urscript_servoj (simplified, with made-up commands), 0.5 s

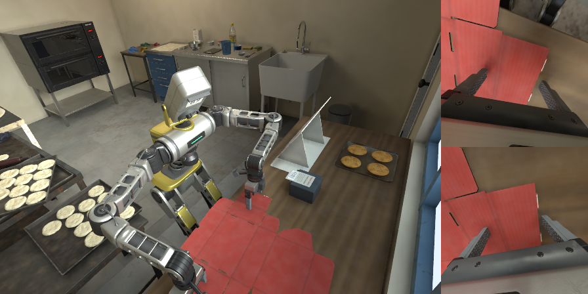R joints 95 71 -105 84 -84 80 6, 445 -444 15, 0 5 -100, 11 -99 -5, 110. L joints 87 24 -95 104 -94 82 -93, 394 32 15, 1 -5 -100, -11 99 -5, 110. Torso joints 313. Base. Camera 798 -638 865, -53 62 -57, 79 60 -9
right: servoj([1.6529, 1.2368, -1.8254, 1.4593, -1.4690, 1.3919, 0.0989])
right: rq_move(0)
left: servoj([1.5246, 0.4109, -1.6621, 1.8219, -1.6360, 1.4231, -1.6159])
left: rq_move(0)
set_torso([0.313])
set_base([0.000, 0.000, 0.0000])

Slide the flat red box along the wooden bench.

right: servoj([1.6512, 1.2357, -1.8216, 1.4760, -1.4560, 1.3925, 0.1124])
left: servoj([1.5216, 0.3961, -1.6560, 1.8151, -1.6343, 1.4143, -1.6093])
set_torso([0.312])
set_base([0.000, 0.000, 0.0002])
